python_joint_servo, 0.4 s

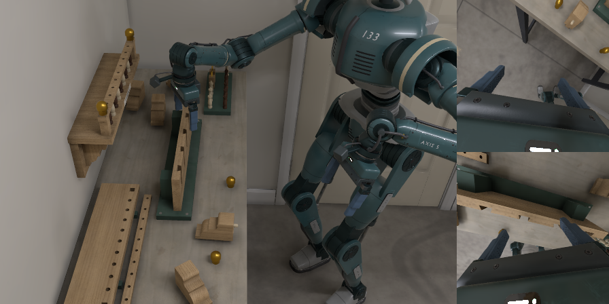R joints 60 15 -35 70 42 -116 31, 569 -179 184, 0 0 -100, -4 -100 0, 106. L joints 31 80 -26 130 75 -82 34, 396 330 220, 35 -5 -93, -18 -98 -1, 110. Torso joints 436. Base. Camera 1068 970 1094, -38 -67 -64, -88 48 2
right.servo_j([1.049, 0.269, -0.610, 1.228, 0.740, -2.019, 0.539])
right.gripper.move(0.106)
left.servo_j([0.534, 1.400, -0.452, 2.266, 1.303, -1.436, 0.586])
left.gripper.move(0.110)
torso.move(0.436)
base.move(0.000, 0.000, 0.000)

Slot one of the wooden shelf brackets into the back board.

right.servo_j([1.031, 0.423, -0.637, 1.369, 0.892, -2.013, 0.830])
right.gripper.move(0.060)
